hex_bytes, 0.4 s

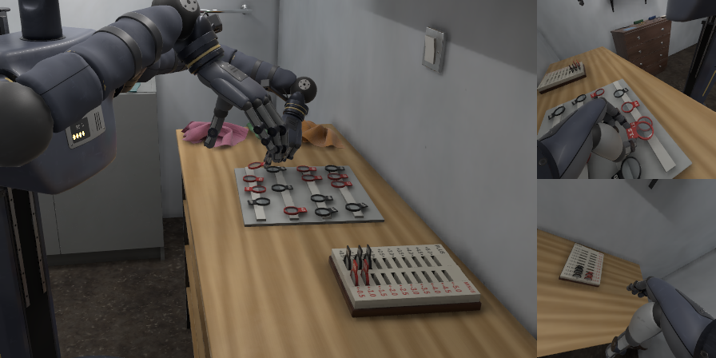R -29 313 862, 0 100 0, 95 0 -30, 96, tips 15 -12 123, 21 106 124, 4 106 125, -13 107 122, -28 104 102. L 11 569 1449, -41 91 -2, 0 2 100, 9, tips 15 -29 124, 15 -63 125, 7 -43 69, -10 -41 61, -21 -40 55. Base. Camera 627, 1 39 92, 100 -3 0

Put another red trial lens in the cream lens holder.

8008008008008008000008008008008008008008008008008008008008008008006FD3E05E581B64E7C9FFF800800800800800800800800800800800800800800800800800800
